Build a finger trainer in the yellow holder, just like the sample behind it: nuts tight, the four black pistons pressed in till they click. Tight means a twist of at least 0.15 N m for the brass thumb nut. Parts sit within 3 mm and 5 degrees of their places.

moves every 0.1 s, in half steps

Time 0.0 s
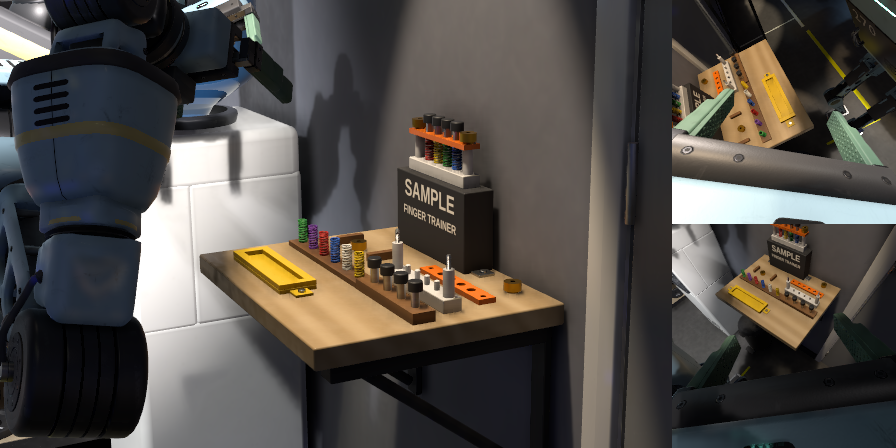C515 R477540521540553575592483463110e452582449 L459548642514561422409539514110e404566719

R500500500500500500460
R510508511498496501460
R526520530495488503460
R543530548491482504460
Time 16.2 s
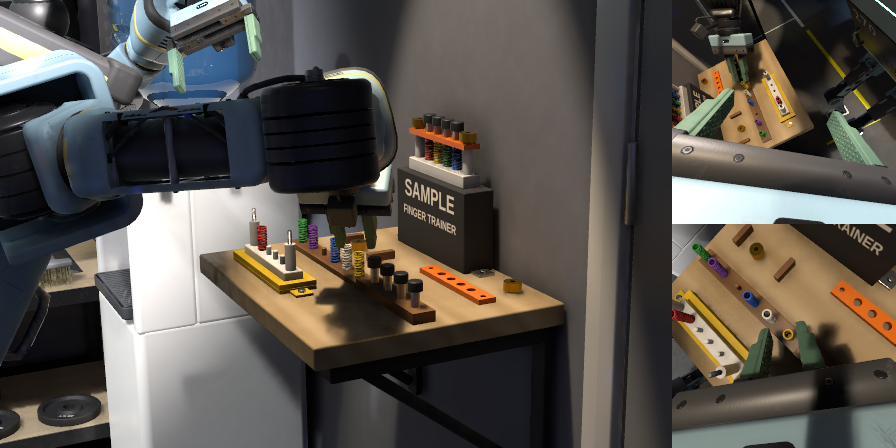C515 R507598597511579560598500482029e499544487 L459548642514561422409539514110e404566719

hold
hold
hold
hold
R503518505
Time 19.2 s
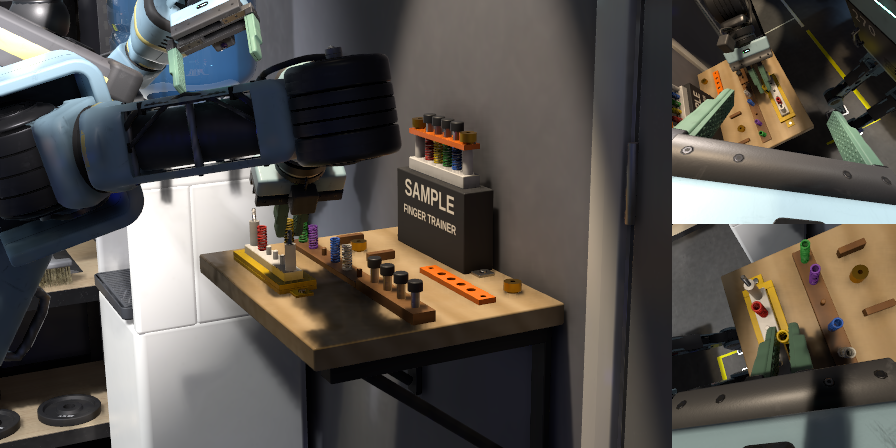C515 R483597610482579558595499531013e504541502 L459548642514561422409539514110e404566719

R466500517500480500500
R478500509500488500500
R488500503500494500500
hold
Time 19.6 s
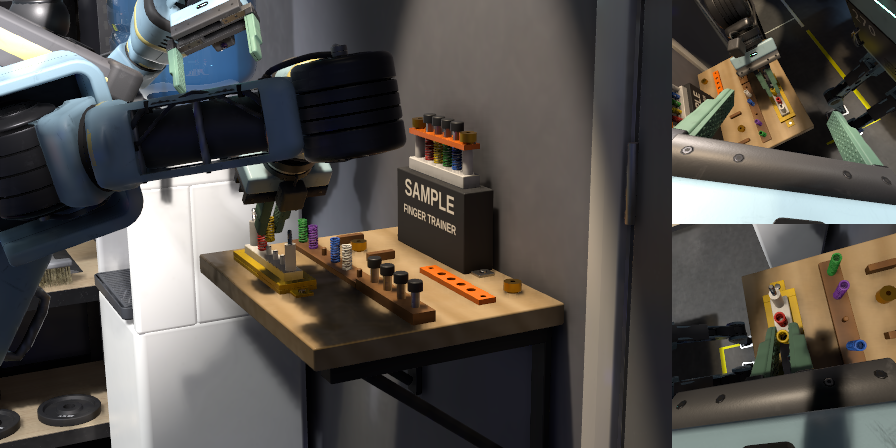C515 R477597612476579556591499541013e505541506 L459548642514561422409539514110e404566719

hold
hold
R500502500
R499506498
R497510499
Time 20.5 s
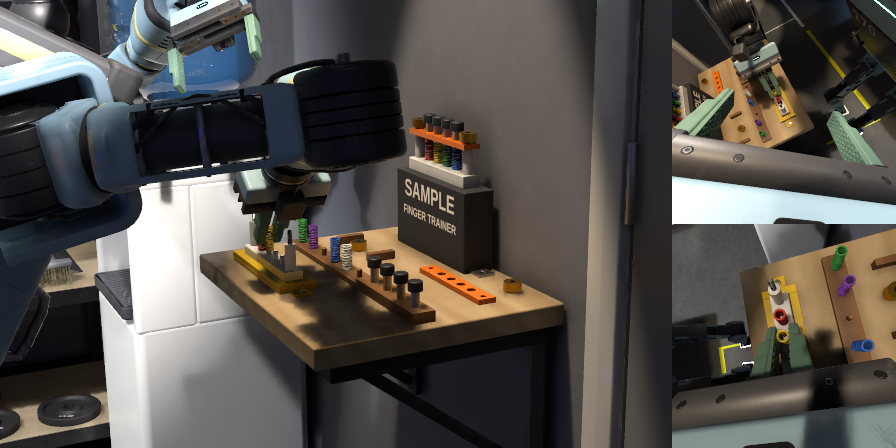C515 R477600612475579556591499541013e505543506 L459548642514561422409539514110e404566719

R500510500
hold
hold
R500500500500500500511
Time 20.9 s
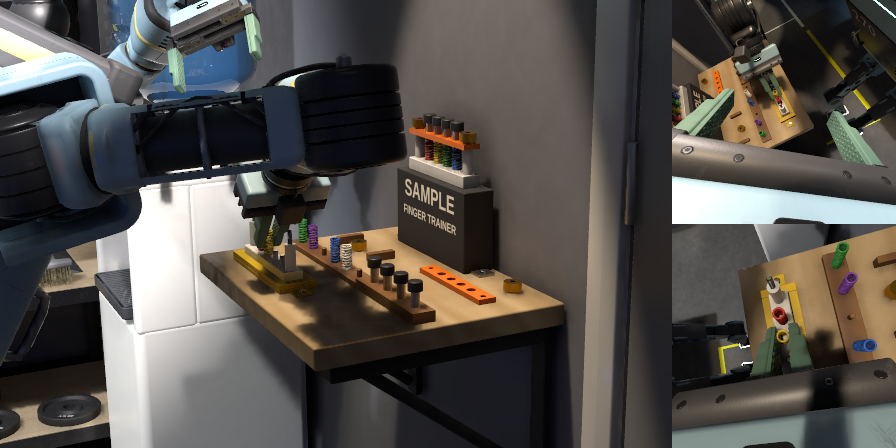C515 R477601612476579556591499541013e506543506 L459548642514561422409539514110e404566719

hold
hold
hold
hold
R502482495 L498500501
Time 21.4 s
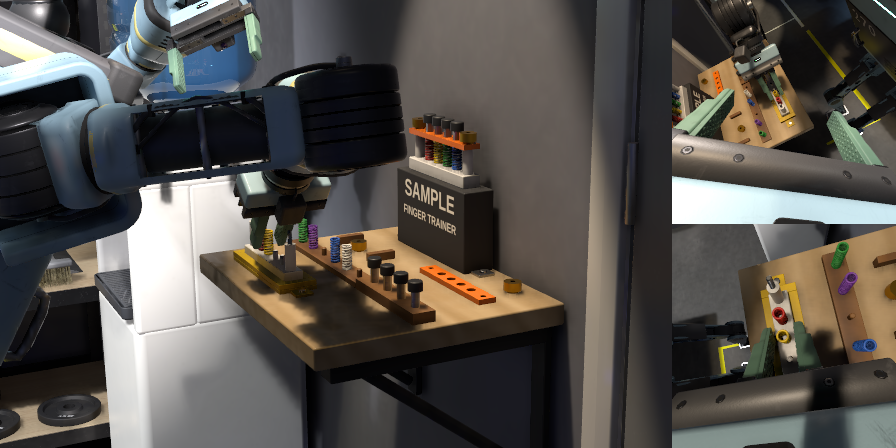C515 R477601612475579556591500541024e506543506 L459548642514561422409539514110e404566719

R505456487500500500505 L495500503
R512444465503506501500 L489500505
R521450439505514502500e472490414 L484500508
R530458419507520501500e459502393 L480500510
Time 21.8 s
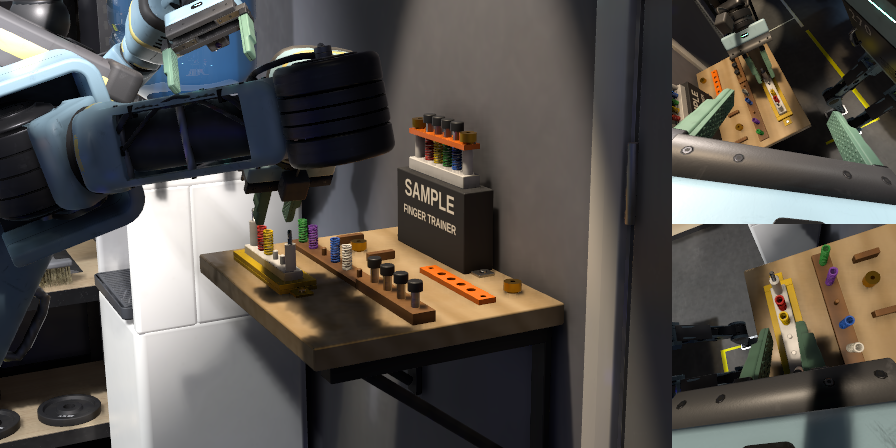C515 R480590602479578560594499534029e502540495 L456548644514561422409539514110e402566719

R532462411505520502500e450510387 L477498513
R532464409505520502500e440518389 L474498515
R532466411505520502500 L472502516
R532466411505518502500 L474500515
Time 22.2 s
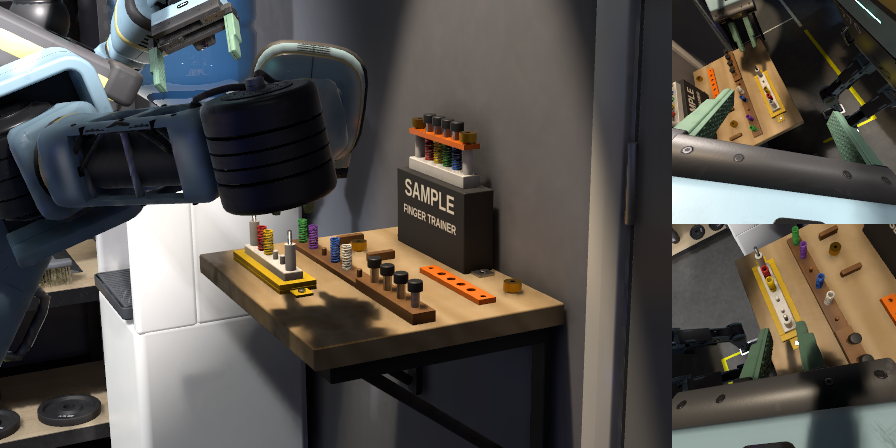C515 R488582583488574566598499519029e489543471 L451548647515561422409539513110e395566721

R531466412505518502500 L476500514
R526472425505516502500 L477500511
R519478444504512503500 L478500510
R513488467501508502500 L485500510
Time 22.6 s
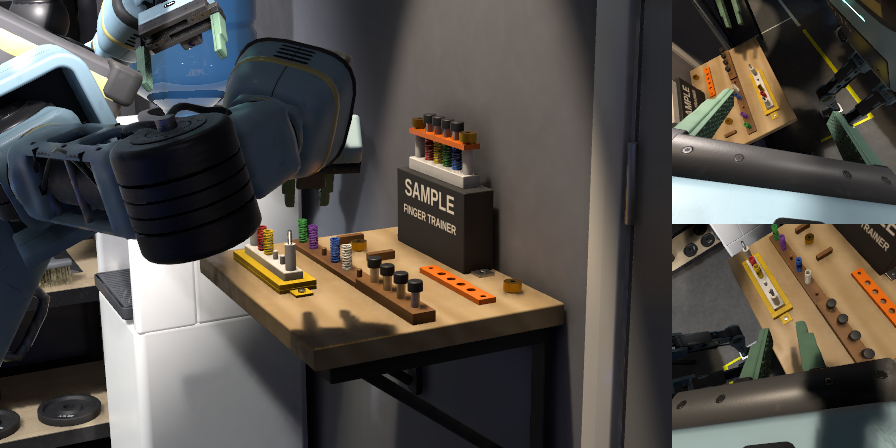C515 R493576568495572569600500508029e474548456 L446548649515561422409539514110e389566722

R507494488 L492500506
R504498498 L495500504
hold
hold
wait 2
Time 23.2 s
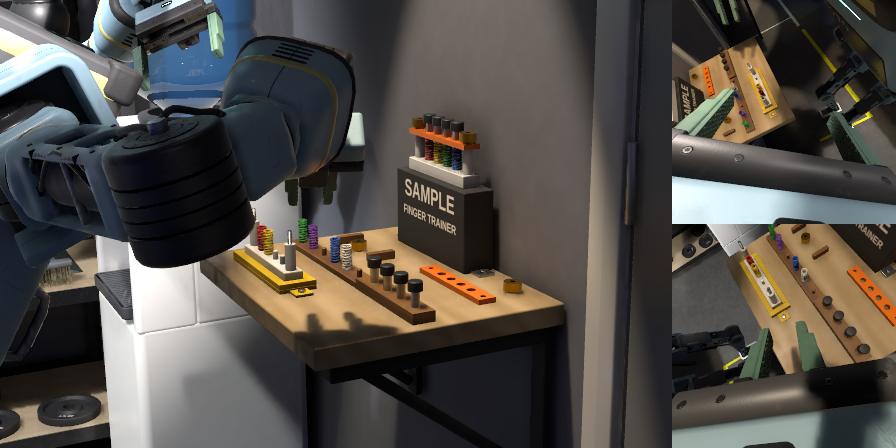C515 R494576567495572569600500507029e473548455 L445548650514561422409539514110e387565723

R502502499
R505502496500502500500
R507500492500506500500
R509500491500506500500
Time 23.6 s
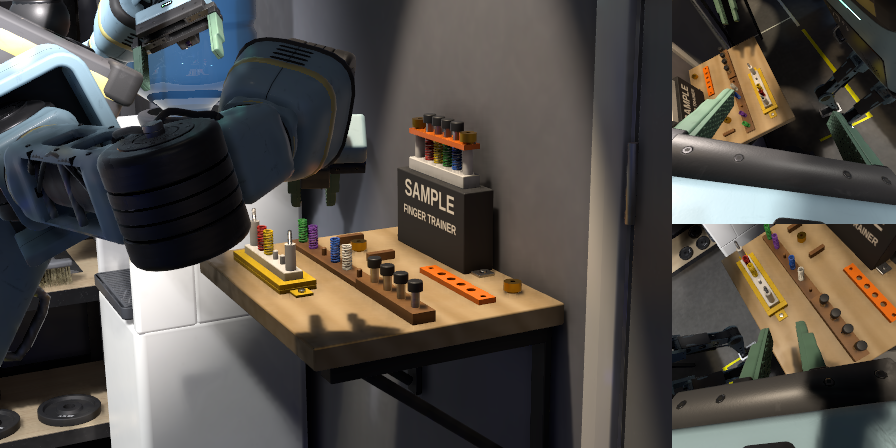C515 R495576566497572569600500505029e472548455 L445548650514561422409539514110e387565723

R513502489500508500500
R516502488500510500500
R517500485500510500500
R520500481500512500500
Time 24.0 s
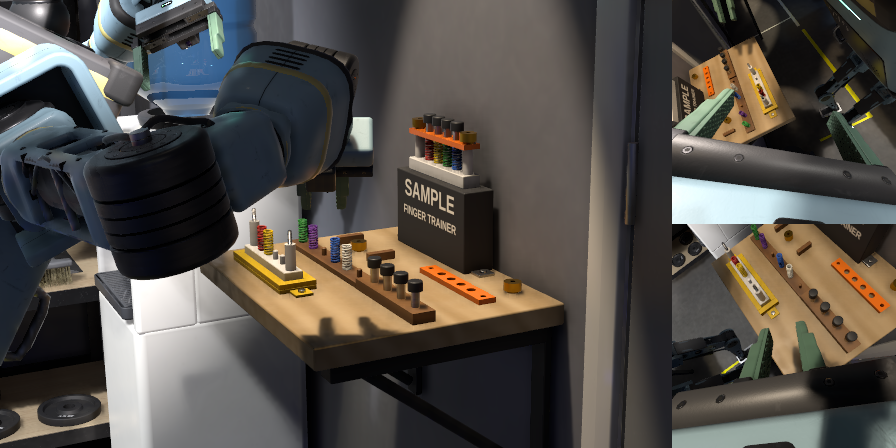C515 R499576563502572569600500498029e470550453 L445548650514561422409539514110e387565722

R522502481501514502500
R523502478501514502500
R524502477501516502500
R525502474503518501500
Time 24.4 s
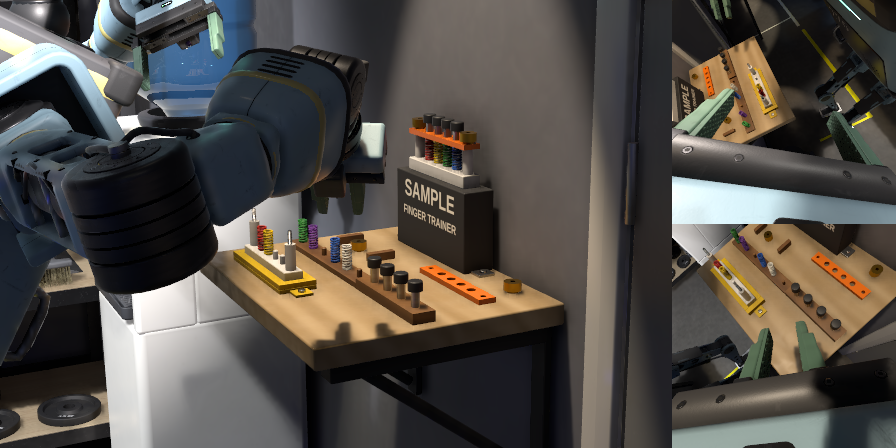C515 R504577558509571569599501486029e466551451 L445548650514561422409539514110e387565722

R527504474504518503500
R527504474504518505500
R527506474504520505500
R526506472506520504500e477518489
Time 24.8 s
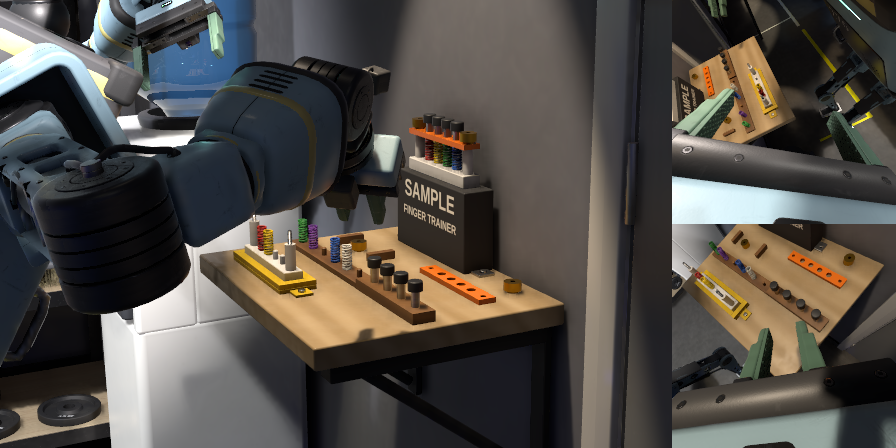C515 R510578552517569570596505472029e461554448 L445548650514561422409539514110e387565723

R525508474507520505500
R526508476508520507500e484540494 Le501502497
R525510479510520506500e485550496
R529516482513522509500e486564498
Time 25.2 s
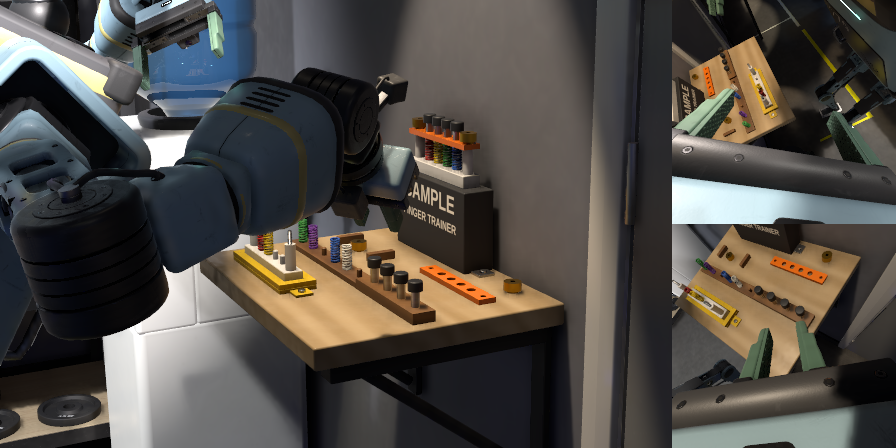C515 R514579547523567571591510461029e457558447 L445548650514561422409539514110e387566722

R531524485515524513500e489570501
R528522493517522512500e495568507
R522520500514516511500e497560508
R519516506514512511500e505552515
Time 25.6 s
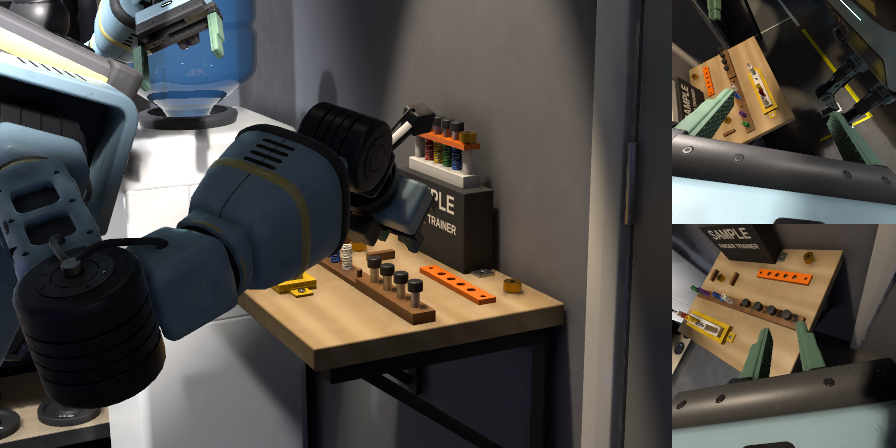C515 R520583545529561574583522449029e456572448 L445548650514561422409539514110e388566722

R516516515514512511500e509550518
R515516522514510511500e512550521
R513514531514506511500e519550526
R511512541514504511500e524548531 Le494494501
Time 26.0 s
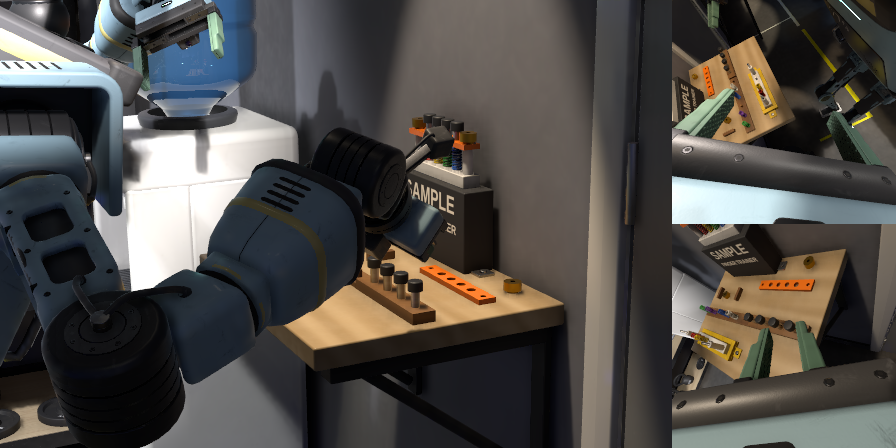C515 R523586550529555579578535448029e459583452 L445548650514561422409539514110e388566722

R508510549513502509500e528546535
R506508557513500509500e533542540
R503504565512498510500e539538543
R501498571511496508500
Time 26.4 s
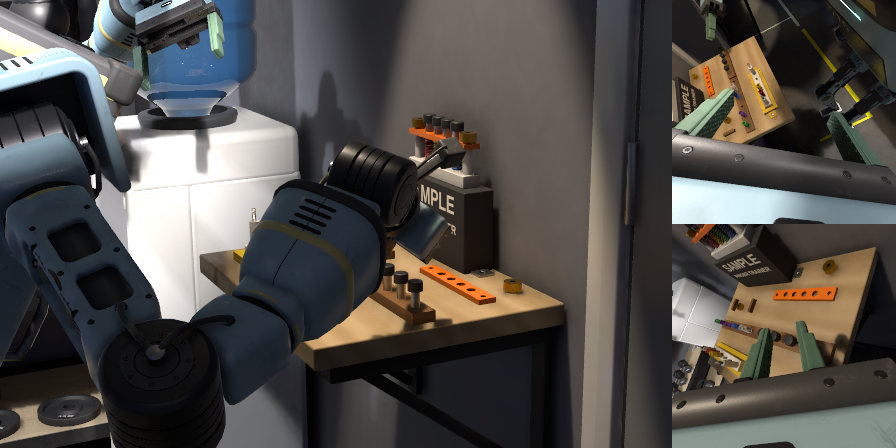C515 R525588563524549584575545451029e466592461 L445548650514561422409539514110e387565722

R495496576508494507500
R490494580507492505500e548518552 L500500500
R486490585506490504500e549510554
R480488587504488505500e550504558
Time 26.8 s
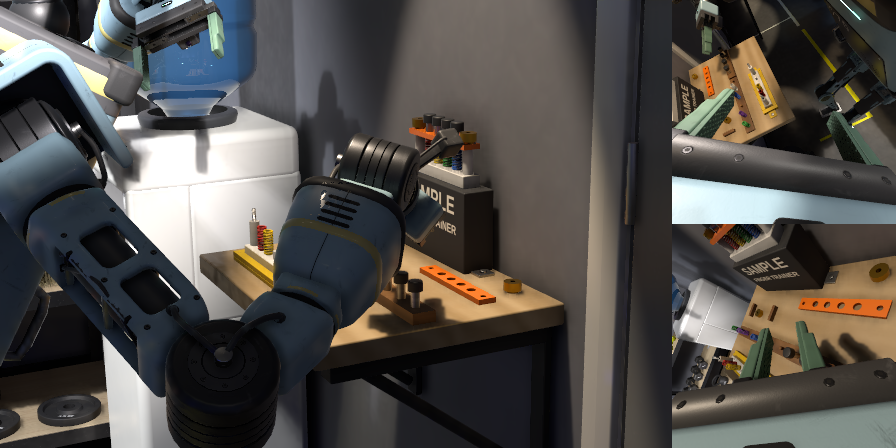C515 R522586581517546587576551459029e477596473 L445548650514561422409539514110e387565722

R475486590502486504500e554498561
R467486592501486502500e553492563
R460486591497484499500e551486564
R455486586496482497500e549480565
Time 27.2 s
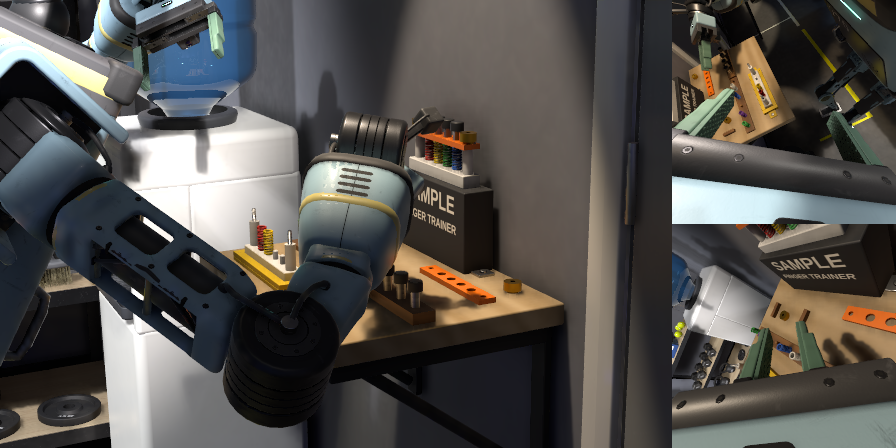C515 R515583601506547588579551467029e488595487 L445548650514561422409539514110e387565722

R453488583494482496500e547474564
R451490577493484495500e544466563
R450490571492484493500e540460560
R452496566489484492500e537458558
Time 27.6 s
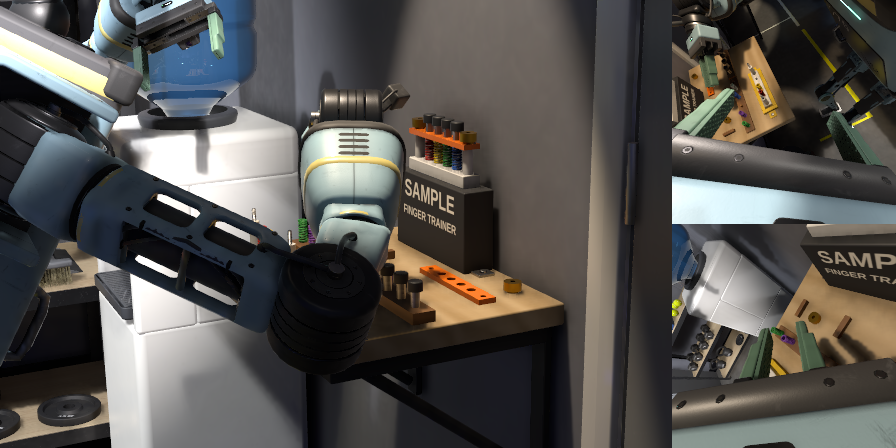C515 R504581618497551586585546475029e498588501 L445548650514561422409539514110e387565722

R454498560488486490500e532452558
R455502553488488488500e528450553
R459504544488488488500e524450550
R464508540487490486500e521448548
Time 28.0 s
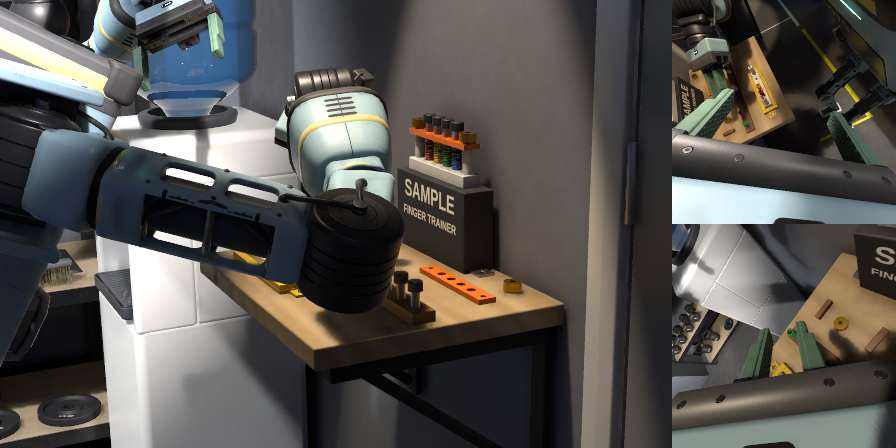C515 R496582628494559581590538479029e504577513 L445548650514561422409539514110e387565722

R468510535486492485500e516446548
R472510529486492485500e512446543
R476512525486494485500e509450538
R481514520489496486500e507452532
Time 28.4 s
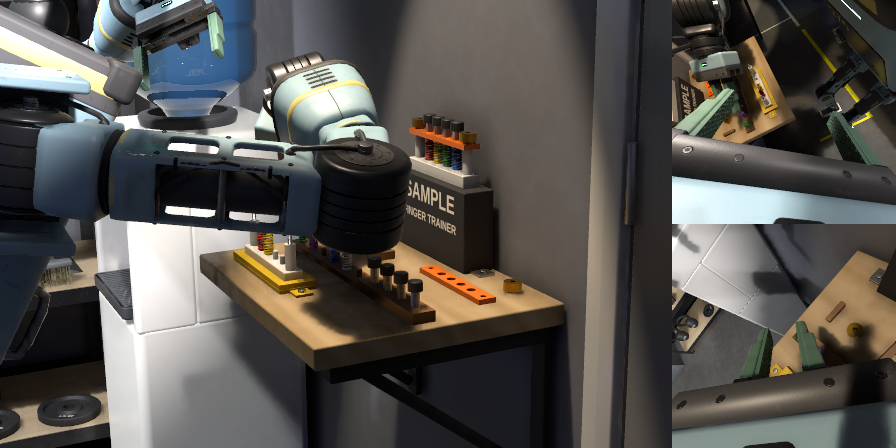C515 R489584636498568573595523481029e507566523 L445548650514561422409539514110e387565722

R485514516489496486500e504452531
R491512513489496486500e502454528
R494512510489498486500e501458524
R497512508491498486500e499462521
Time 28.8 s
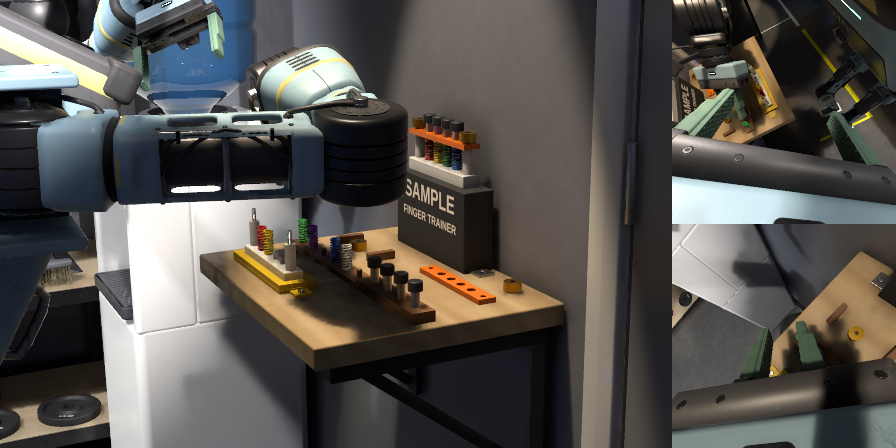C515 R487587639504574567598511481029e508556529 L445548650514561422409539514110e387565722

R499510507492498488500e498464519
R500510504493500490500e497468517
R502508504493500490500e497476517
R501506502494500492500e497478512
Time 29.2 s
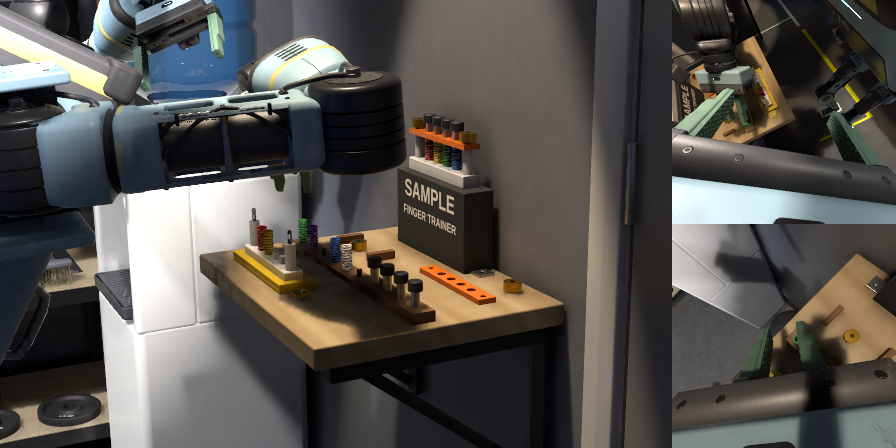C515 R488589640510577563598503482029e507549533 L445548650514561422409539514110e387565722

R503506501495500494500
R503500501497500495500
R500504500
hold
hold
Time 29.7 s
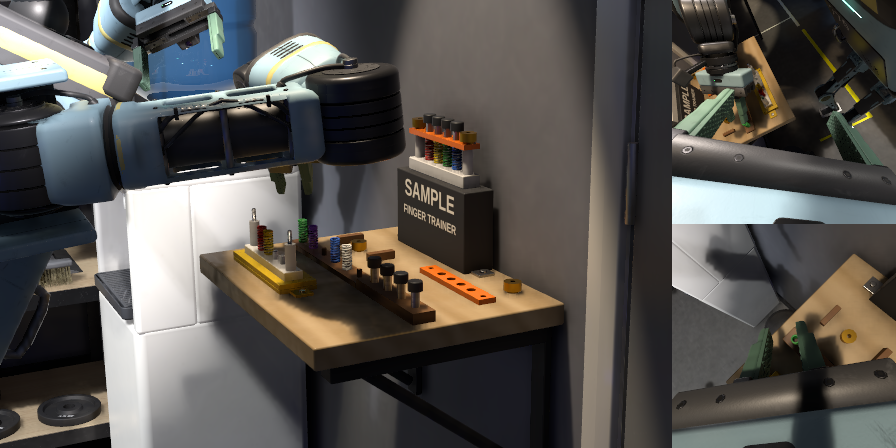C515 R488590640512578562598500481029e507547534 L445548650514561422409539514110e387565722

hold
R504522500e501504497
R511546499
R513558498
